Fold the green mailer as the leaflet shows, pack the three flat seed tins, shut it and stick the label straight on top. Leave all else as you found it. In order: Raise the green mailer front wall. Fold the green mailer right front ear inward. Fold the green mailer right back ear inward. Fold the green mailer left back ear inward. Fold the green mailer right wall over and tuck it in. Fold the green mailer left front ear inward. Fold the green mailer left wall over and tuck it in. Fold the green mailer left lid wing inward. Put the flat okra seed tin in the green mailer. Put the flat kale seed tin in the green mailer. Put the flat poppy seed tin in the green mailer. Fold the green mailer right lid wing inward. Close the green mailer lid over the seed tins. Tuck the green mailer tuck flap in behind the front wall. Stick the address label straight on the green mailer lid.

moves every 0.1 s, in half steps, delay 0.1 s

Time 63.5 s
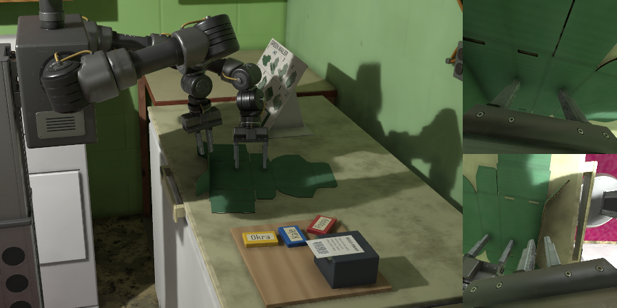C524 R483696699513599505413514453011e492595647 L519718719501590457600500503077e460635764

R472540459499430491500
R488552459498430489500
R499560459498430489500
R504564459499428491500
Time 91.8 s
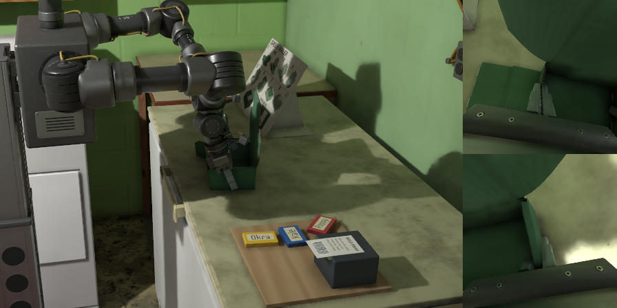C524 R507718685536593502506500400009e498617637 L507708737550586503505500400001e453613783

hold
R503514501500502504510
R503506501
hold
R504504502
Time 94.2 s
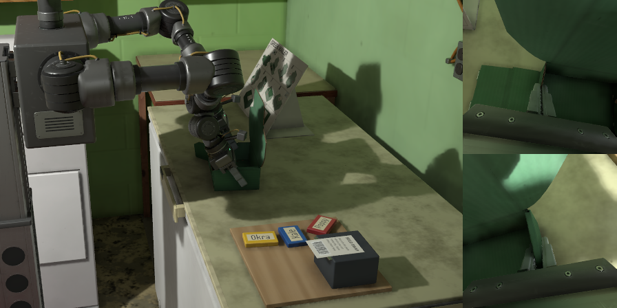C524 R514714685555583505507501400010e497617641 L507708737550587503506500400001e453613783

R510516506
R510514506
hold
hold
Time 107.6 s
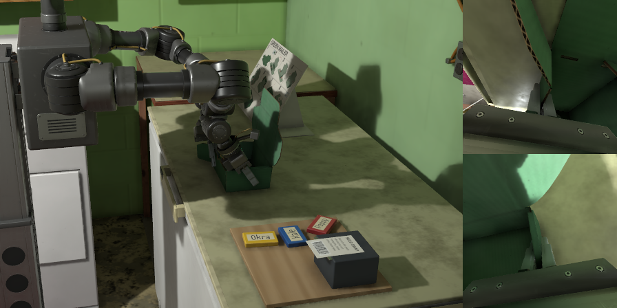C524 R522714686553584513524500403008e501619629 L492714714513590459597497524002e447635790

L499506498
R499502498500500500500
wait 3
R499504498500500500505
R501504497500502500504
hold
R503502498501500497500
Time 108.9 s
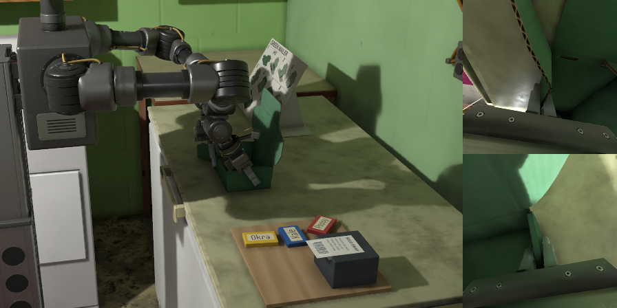C524 R524713686553583513524500403013e501619628 L492714714514590459597496525002e447635790

R516510500
R511518498
R506526499
R508530498
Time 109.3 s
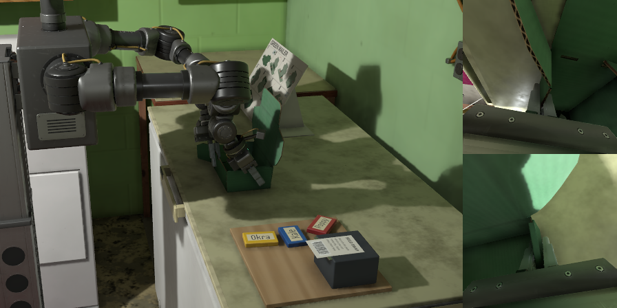C524 R527714686553584513524500403013e501620628 L492714714514590459597496524002e447635790

R508534498500502496500
R511536498
R511538498
R512538498
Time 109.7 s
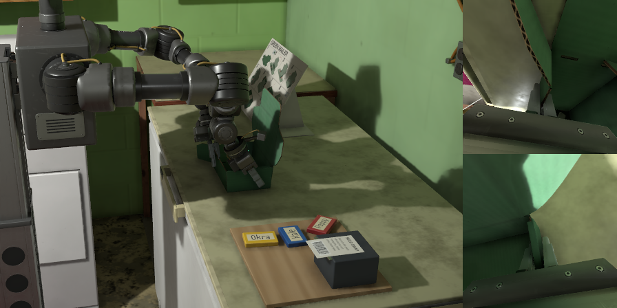C524 R526715686551585513524500403012e501621628 L492714714515590459597495525002e447635790

hold
hold
hold
hold
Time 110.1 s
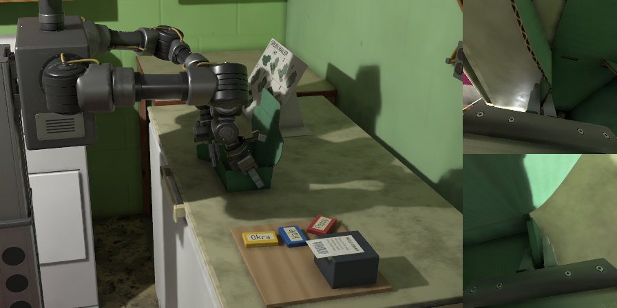C524 R526716686549586512524501403012e501621628 L492714714515590459597495525002e447635790

hold
hold
hold
hold
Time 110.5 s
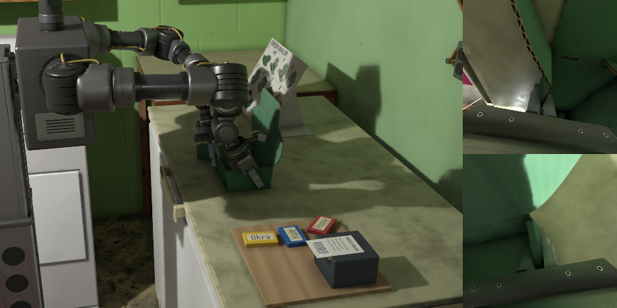C524 R526716686549586512524500403012e501621628 L492714714515590459597495525002e447635790

hold
hold
hold
hold
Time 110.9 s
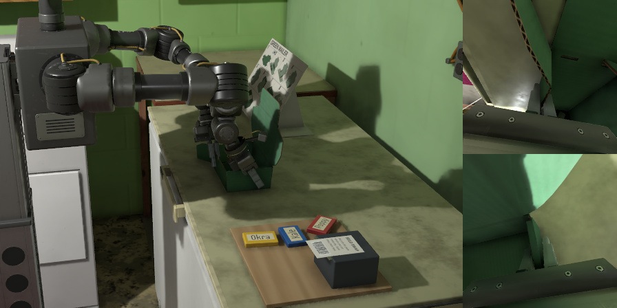C524 R526716686549586512524500403012e501621628 L492714714515590459597495525002e447635790

hold
hold
hold
L504504500500500500500
hold
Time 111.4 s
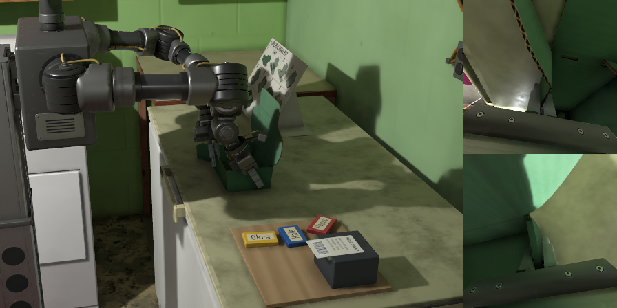C524 R526716686549586512524500403012e501621628 L492714714515590459597495525002e447635790

hold
hold
hold
hold
L504506500
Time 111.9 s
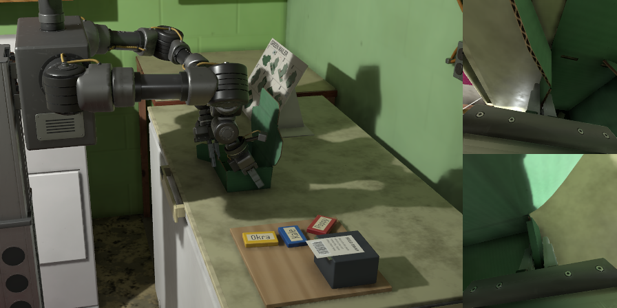C524 R526716686549586512524500403012e501621628 L492714714515590459597495525002e447635790

hold
R513532499 L504506500500500500526
R511524498501500490500
R506514499500500493500 L504504502501500502500
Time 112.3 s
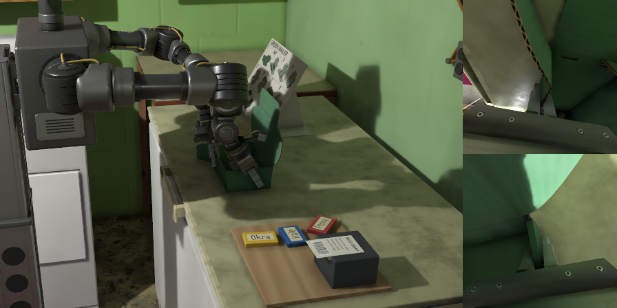C524 R526716686549586512524500403012e501621628 L492714714515590459597495525004e447635790

R504504500500500493500 L500496504500502504500
R502496499500498493500 L494484510
L489462518501502502500
L489444525
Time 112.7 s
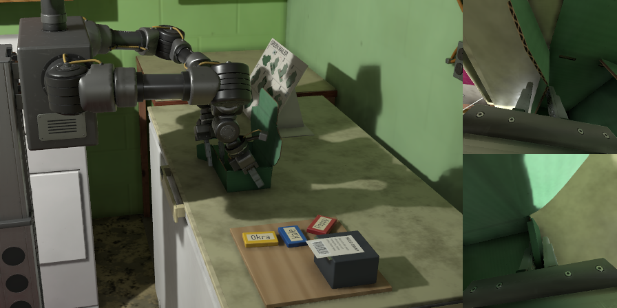C524 R526715686548587512524500403012e501620628 L492713715513590459597497524028e446634791

L491432528
L492440526
L494466513
L496490505
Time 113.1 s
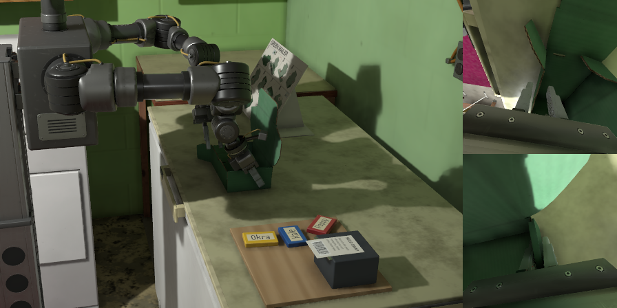C524 R526715686550586512525500403012e501620627 L490700721513590459597497524028e443625796

L497502499
hold
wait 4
L496500498
L495500496
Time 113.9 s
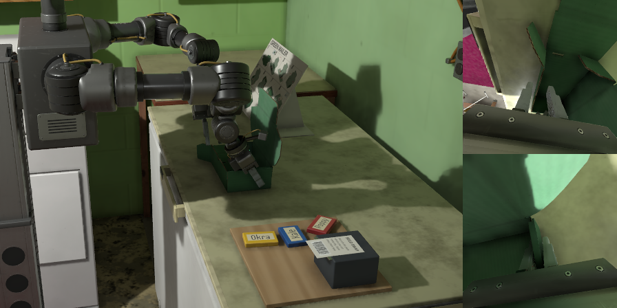C524 R526715686550586512525500403012e501620628 L490698721513590459597497524028e443624797

hold
hold
hold
R499504498500500500495 L473498506508526491471
R500506496 L447496512517552481500e496466509
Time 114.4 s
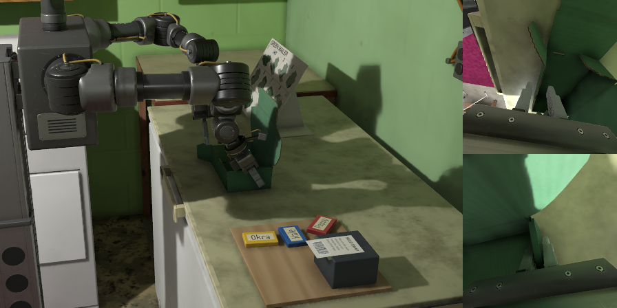C524 R526715686550586512525500403012e501620628 L490698721513590459597497524028e443624797

R500506496501500497500 L435494514521566476500e494462510
L436494513522566478500
L436494513522566478500
R495508496 L439496514522566478500
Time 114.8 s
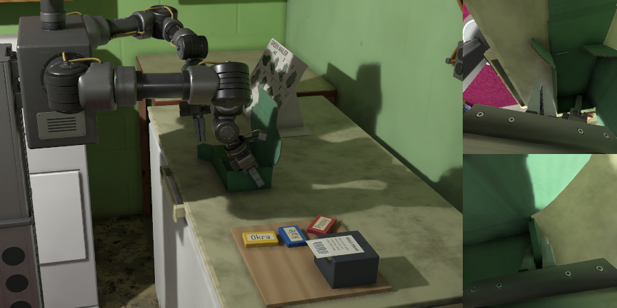C524 R526715686549586513525500403009e501620627 L478696724511594467596482481000e442618799

R478506494 L439496514522566478500
R456506491 L441502513522566478500
R441506490501498497500 L450520510524566477500
R442506492 L466540505522566478500e514512485
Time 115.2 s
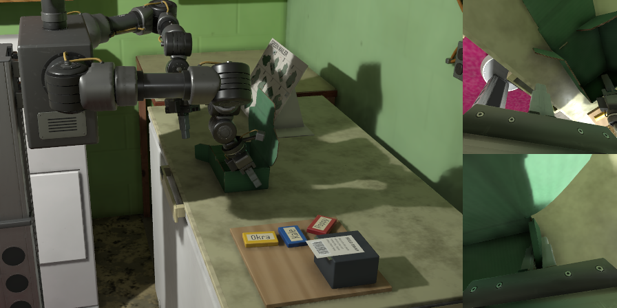C524 R523715685549586512525500403009e501620627 L466696727513596476572474436000e441614800

R463506496 L488554500522564478500
L510558497519558480500
L518562495513536486500
L515558494504512495500
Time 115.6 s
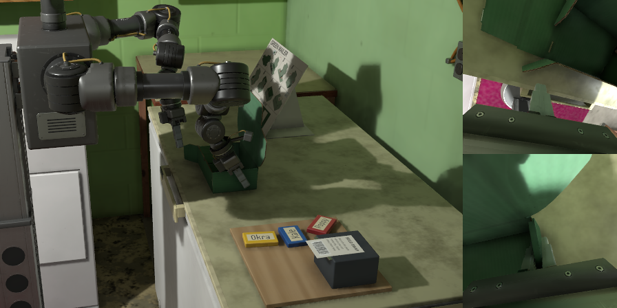C524 R515715684549586513525500403009e501620629 L463705727519597484531478408000e444620796

L509536495
L503514498500500500500
L499502498
R496506498
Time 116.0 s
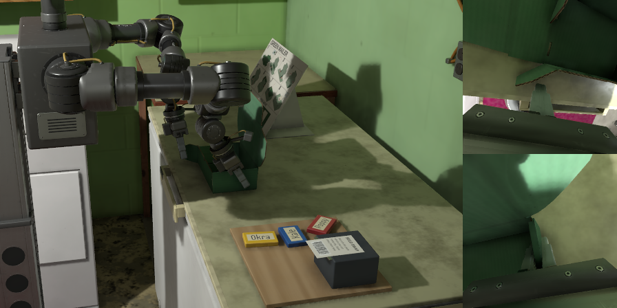C524 R515715684549586513525500403009e501620629 L465713727520597485526480406000e445626794

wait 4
L499500498
hold
hold
L497500499
hold
L497502499
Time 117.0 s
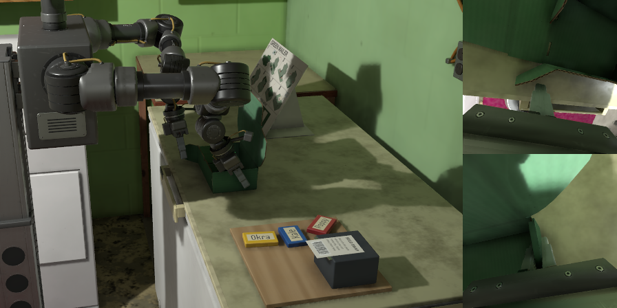C524 R515715684549586513525500403009e501620629 L465713726520597484526479406000e445626794

L501514502
L505522509
L510518533
L518508556
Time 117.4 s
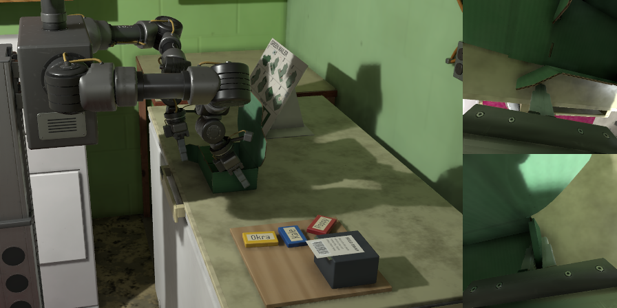C524 R515715684549586513525500403009e501620629 L466715728520597484526479406000e444628795

L537502557
L555500544
R497506499501498497500 L568500519e509486492
L569500495500502500500
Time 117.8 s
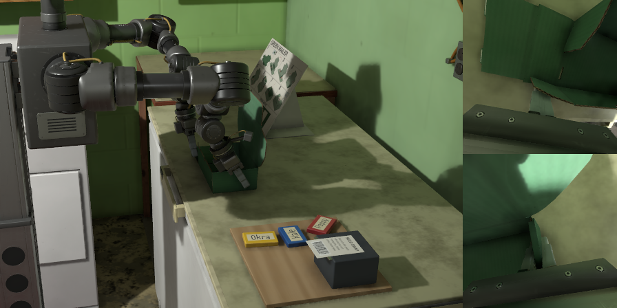C524 R515715684549586513525500403009e501620628 L475716739520597484526479406000e438628802

L559500471500502504500
L548500454498502508500
L530502444497502511500
L510502441497502511500
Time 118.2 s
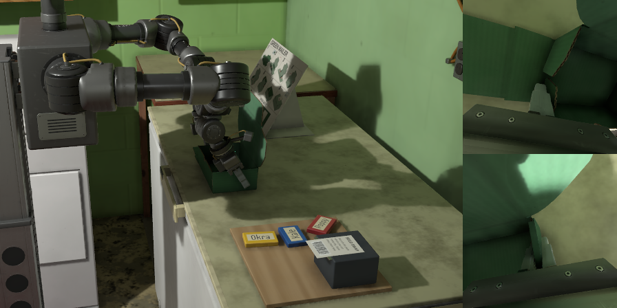C524 R515715684549586513525500403009e501620629 L487716732515597483525480405000e445627794

L491502440498502508500
L478502446499502505500
L479502464
L490500490
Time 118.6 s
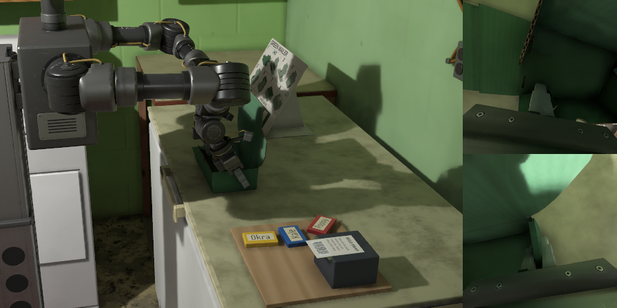C524 R515715684549586513526500403009e501620629 L485716721510598481525480405000e451628785

L509500527501498497500
L520502560501498495500
L506502575503498489500
L483502579501498486500e449492568
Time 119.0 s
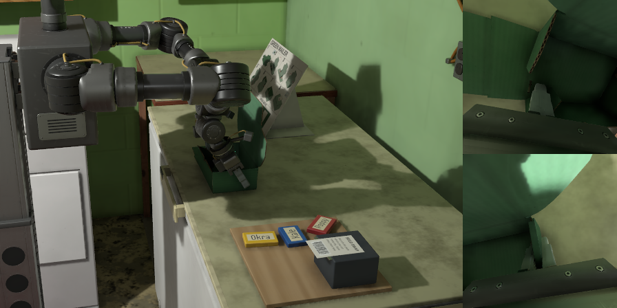C524 R515715684549586513526500403009e501620628 L488716728512598482525480405000e450627788

L478500582493498488500
L485498587483498491500
L492500590479498491500
L493500592477500492500
